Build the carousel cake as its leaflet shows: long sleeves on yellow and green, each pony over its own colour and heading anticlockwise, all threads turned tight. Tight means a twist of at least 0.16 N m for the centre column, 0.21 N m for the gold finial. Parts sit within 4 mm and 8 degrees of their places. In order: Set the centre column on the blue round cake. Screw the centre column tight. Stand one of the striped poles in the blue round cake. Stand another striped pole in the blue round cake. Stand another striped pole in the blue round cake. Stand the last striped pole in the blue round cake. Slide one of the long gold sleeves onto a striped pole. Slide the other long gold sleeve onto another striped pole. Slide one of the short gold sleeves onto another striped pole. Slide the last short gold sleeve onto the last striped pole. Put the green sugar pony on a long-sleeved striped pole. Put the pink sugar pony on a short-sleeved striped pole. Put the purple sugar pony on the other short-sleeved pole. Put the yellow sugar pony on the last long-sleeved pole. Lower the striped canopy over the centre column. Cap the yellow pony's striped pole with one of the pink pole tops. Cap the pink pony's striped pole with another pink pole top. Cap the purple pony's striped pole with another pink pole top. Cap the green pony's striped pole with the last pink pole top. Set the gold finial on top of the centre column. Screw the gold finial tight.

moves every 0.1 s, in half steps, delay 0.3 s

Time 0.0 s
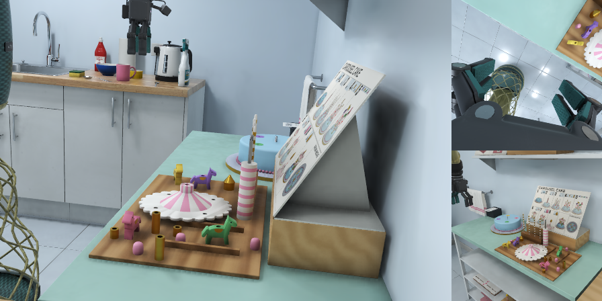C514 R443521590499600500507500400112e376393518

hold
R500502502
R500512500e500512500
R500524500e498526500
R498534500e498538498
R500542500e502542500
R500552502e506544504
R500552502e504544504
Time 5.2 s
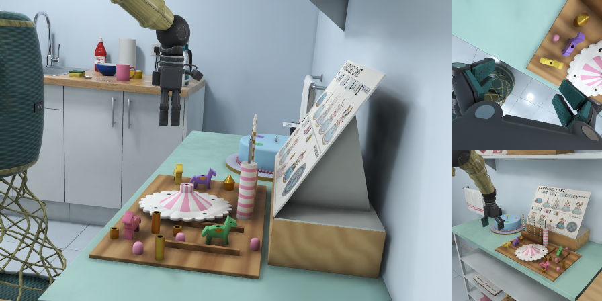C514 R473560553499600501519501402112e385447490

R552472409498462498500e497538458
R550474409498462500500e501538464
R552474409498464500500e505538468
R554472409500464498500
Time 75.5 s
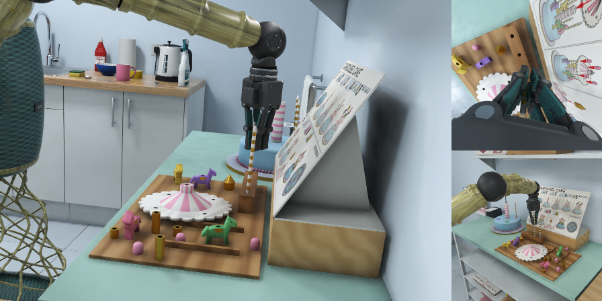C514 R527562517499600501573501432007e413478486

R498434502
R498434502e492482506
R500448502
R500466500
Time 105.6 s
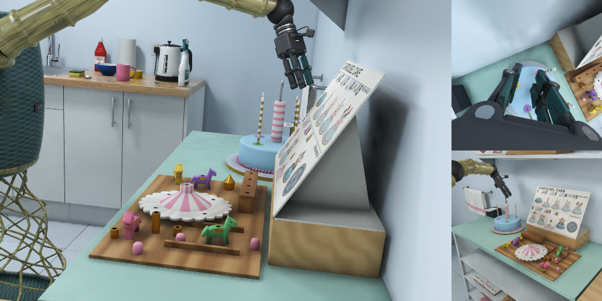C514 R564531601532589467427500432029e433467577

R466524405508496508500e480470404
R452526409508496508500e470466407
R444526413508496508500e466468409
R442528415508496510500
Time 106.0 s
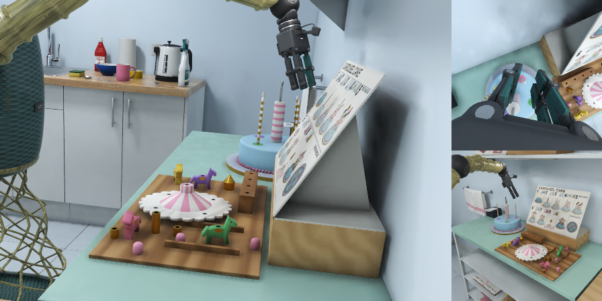C514 R561533582528592472429501430029e431463563

R442532415508496510500
R442534415508496510500
R442532415508496510500e466492411
R444532415508496510500e466498411
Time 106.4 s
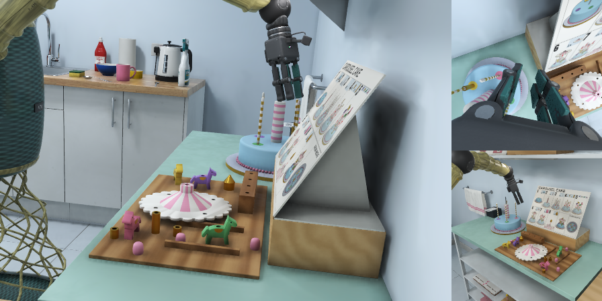C514 R549539562523595479431501427029e424455543

R444532415506496510500e466502415
R442532415506496510497
R442530415508496510500
R442530415508494510500
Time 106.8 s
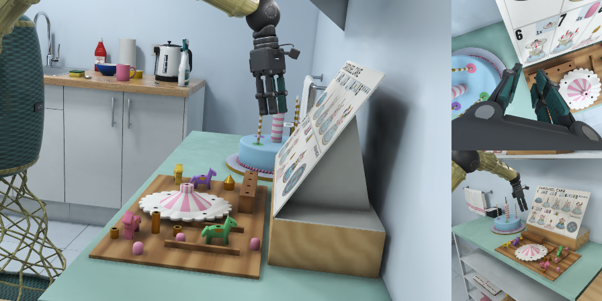C514 R535547541517598486434501425029e414453519

R444532415506494510500e465516423
R444534415506496510500e463520423
R442532415506496510500e461522427
R442532415506496512500e461524429
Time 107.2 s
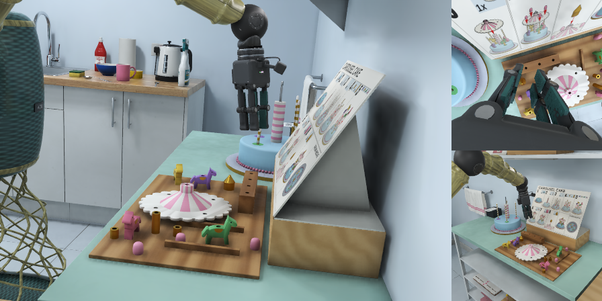C514 R522554522511599492437501422026e405455501

R442532417506496512500e461526433
R444532415506496510500e459526435
R444530415506496510500e459528439
R442530415506496510500e459528441
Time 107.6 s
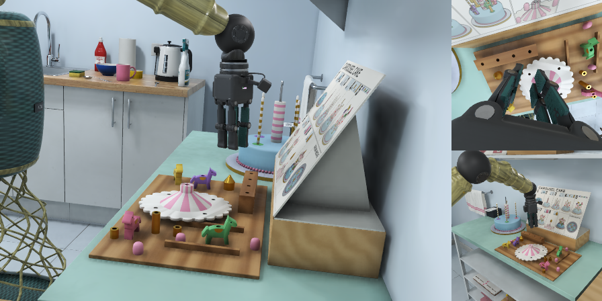C514 R511561506505600497439501421026e398458489

R442534417506496510500e461532443
R442532417506496510500e461532447
R442532417506496510500e461534451
R444530419504496510500e465532457
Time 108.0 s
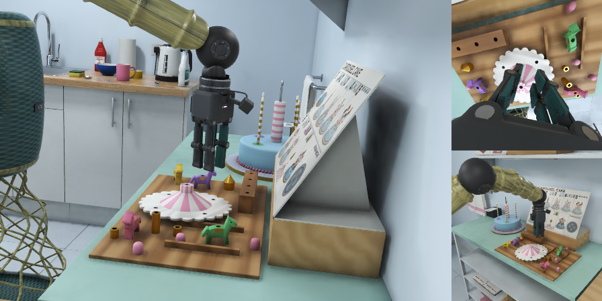C514 R498568487498600502442501419026e389465475

R451526427504496510500e471530463
R461520441502496508500e477524470
R473516461502498506500
R484508478
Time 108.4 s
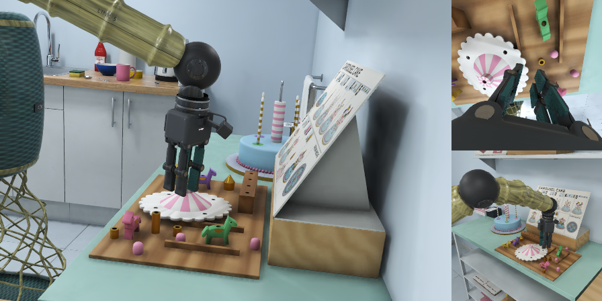C514 R486575469491599507444501417026e380472463

R492502492
hold
hold
hold
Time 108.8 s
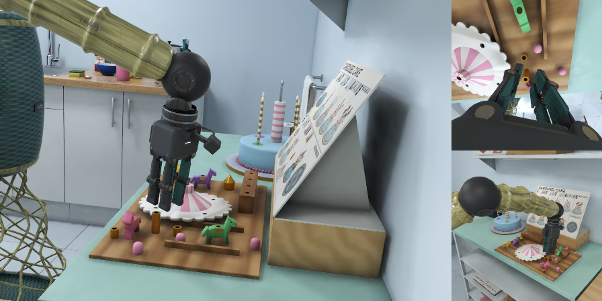C514 R481578461488599509445501416026e376476458

R500516500
R502534500
R502540500
R502534502
R498526502
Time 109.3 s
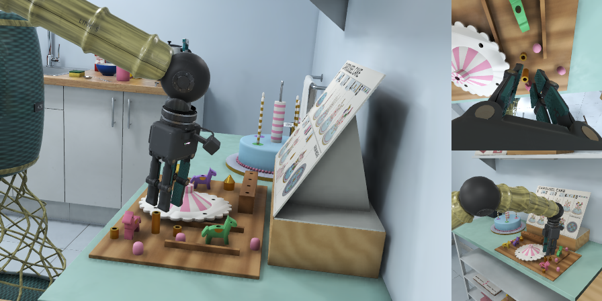C514 R481579461488599509445500416026e376477458

R498518502
R500508502
Re500506496
hold
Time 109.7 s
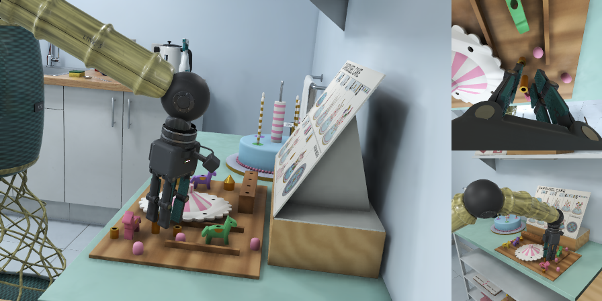C514 R481587461487599509445500416026e379479458

R498498500500500500474
hold
hold
hold
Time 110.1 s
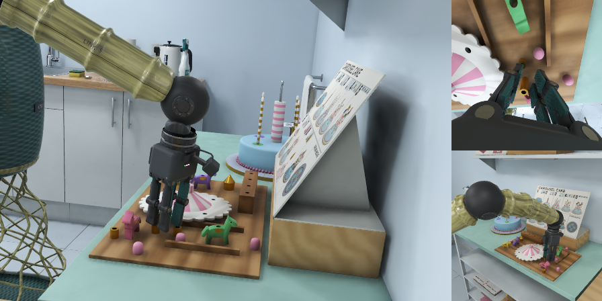C514 R481588461487599509445500416026e379480458

hold
hold
R500488502
R500472502
R500460502
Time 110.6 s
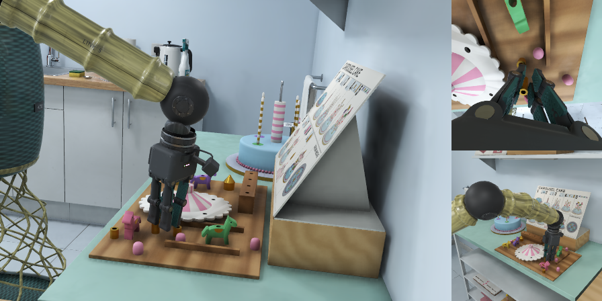C514 R481588461487599509445500416016e379480458

R500456502
R500462502e492490502
R500472502e494494502
R500484502e498496502
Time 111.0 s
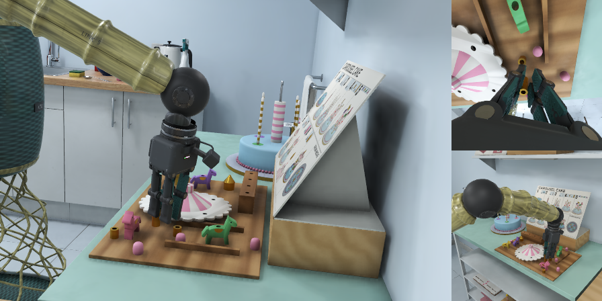C514 R481583461488599509445500416016e377478458

R500492502e500500500
hold
hold
hold
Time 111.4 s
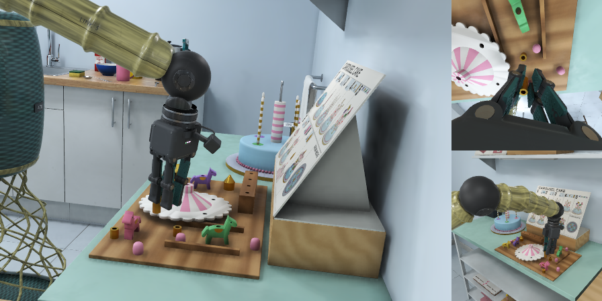C514 R481577461487599509445500416016e376476459

R508490526500508500500
R519478552500518500500
R529468575498528500500
R536464589500534500500e529464541
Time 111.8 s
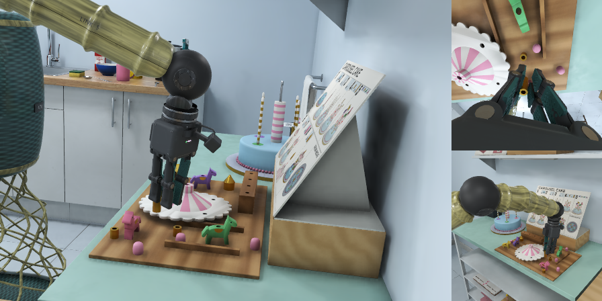C514 R481577461487599509445500417016e376476459

R538460595500534500500e529468541
R536462593500534500500e529466545
R536466589502536500500e529464549
R538464591502536498500e529464551
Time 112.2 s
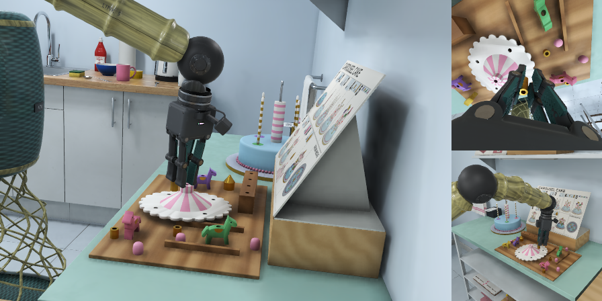C514 R489569481490599511426499433016e383467469

R538462593500534498500e529464555
R536462593500534500500e529466559
R536464593502534500500e529468561
R536464591502536500500e527468561
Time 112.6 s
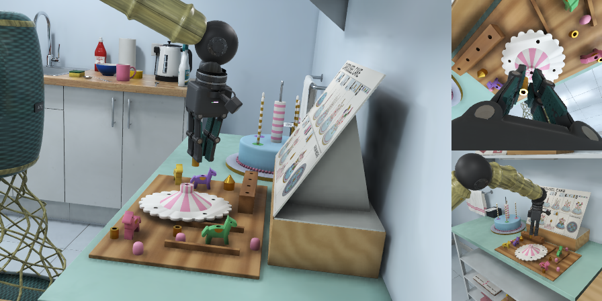C514 R496563498493599513412500452016e388461477

R536464591500536498500e527468565
R538464591500534498500e525470568
R538462591500534500500e525472572
R538462591502534500500e525474574
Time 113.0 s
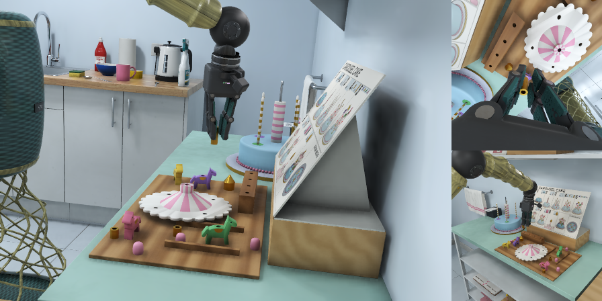C514 R505554520497599514402499481016e396452495

R536464591502534498500e523474576
R536464591500536498500e521478578
R536464591500536500500e522480580
R536464591500534500500e522484582
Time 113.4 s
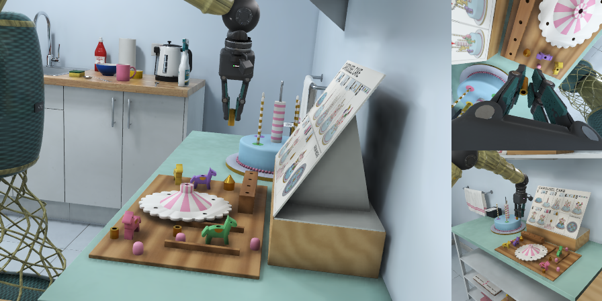C514 R513547538500599515400499504016e401447508

R538464591500534498500e520486582
R538464591500534498500e520490584
R536464591500534498500e518492586
R536464589500534500500e518498584
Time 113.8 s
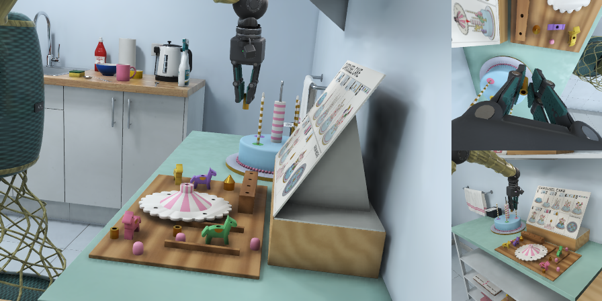C514 R521539558504599514405499530016e406443526

R529470575502530500500
R523480558502522498500
R513498532500514498500
R506514514
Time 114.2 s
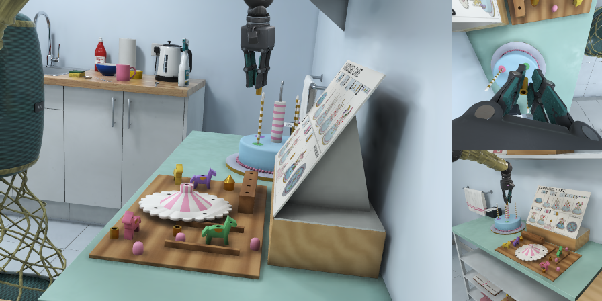C514 R530531579507599512417499556016e411442548

R502514504
hold
hold
hold
